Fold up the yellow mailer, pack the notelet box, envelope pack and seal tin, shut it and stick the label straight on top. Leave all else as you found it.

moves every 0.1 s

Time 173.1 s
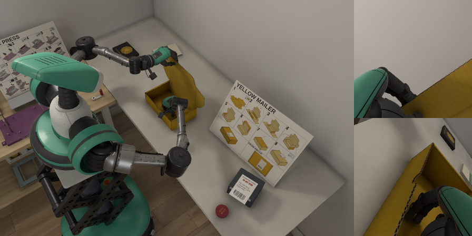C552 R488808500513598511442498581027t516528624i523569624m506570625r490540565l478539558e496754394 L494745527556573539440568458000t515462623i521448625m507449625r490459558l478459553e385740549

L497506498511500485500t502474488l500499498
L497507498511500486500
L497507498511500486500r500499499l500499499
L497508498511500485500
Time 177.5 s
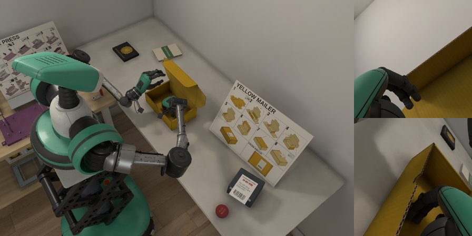C552 R488808500515598512442499581029t516526624i523569625m506570625r490540565l478539558e496754393 L475771528580523555481597487028t515475625i524431626m506435625r490459565l479460559e370759547

R500495499501500496500 L471504535493500510500m500496501e455475510
R499489500502500496500t499498500r500500501l501500501 L471504536493499510500e454474506
R498485501502500496500 L473503535493499510500m500498500
R498484500502500496500r500500501 L478502533492500511500
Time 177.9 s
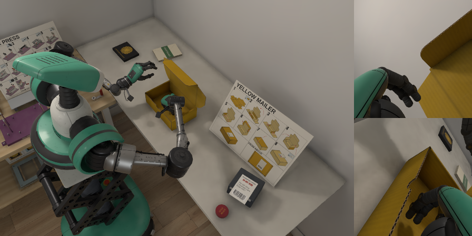C552 R488803500521597515442500581031t515524624i524570625m506570625r490540565l479539559e497751392 L464773543575541553467591477029t515475625i524431626m506431625r490459565l479460559e351748550

R498484500502500497500 L484503531491500512500
R499484500502500498500 L489503529490500513500
R499484499501500498500 L493502528490500514500
R499483499501500498500 L495502527489499515500
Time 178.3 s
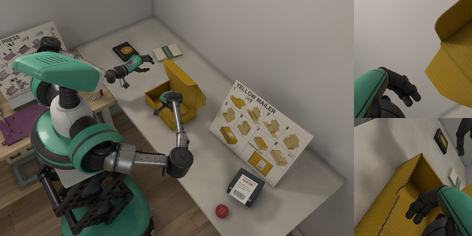C552 R488796500525595517442500581032t515523624i524570625m506570625r490540566l479539559e498749391 L459775555564562545449579464030t515475624i524431626m506430625r490459565l479460559e338739548

R499483499 L495501527489499515500
R499484498501501499500 L495501527489500514500
R500484497501502499500 L496502527490500514500
R502486494500504501500e502491493 L495502528490500514500
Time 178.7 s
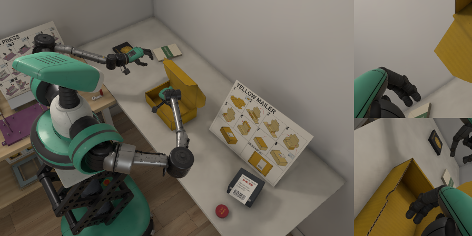C552 R488789499526595518444500583032t515523624i524570625m506570625r490540566l479539559e498746389 L457777567549580534434560454030t515475624i524431626m506430625r490459565l479460559e334735547

R505489489499506503500 L495502528490500513500
R507492485499510505500 L494502529491500512500
R509494481498513506500 L494503529492500511500
R511495478497514507500 L494503530492499511500
